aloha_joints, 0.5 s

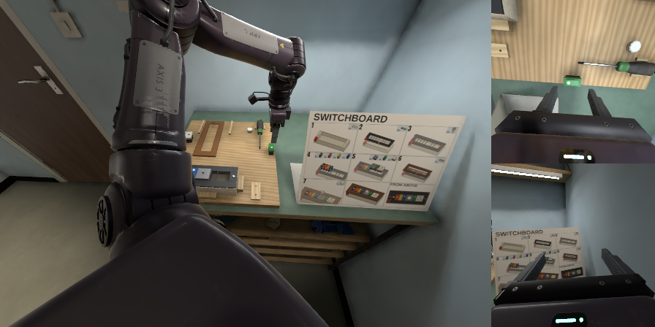R joints 14 27 19 143 -67 -29 -109, 496 -158 1146, 87 49 -7, 50 -86 11, 110. L joints -35 141 18 89 -60 40 82, 518 392 974, 0 0 -100, 69 73 0, 58. Torso joints 655. Base. Head 50 47. Camera 106 62 1365, 43 53 -73, 77 -64 0
[-0.618, 2.464, 0.322, 1.560, -1.052, 0.691, 1.427, 0.53, 0.246, 0.463, 0.335, 2.492, -1.176, -0.512, -1.905, 1.00, 0.655, 0.000, 0.000, 0.000, 0.881, 0.820]

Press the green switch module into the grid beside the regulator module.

[-0.699, 2.404, 0.383, 1.573, -1.056, 0.599, 1.433, 0.53, 0.247, 0.463, 0.336, 2.492, -1.176, -0.511, -1.905, 1.00, 0.654, 0.000, 0.000, 0.000, 0.881, 0.820]
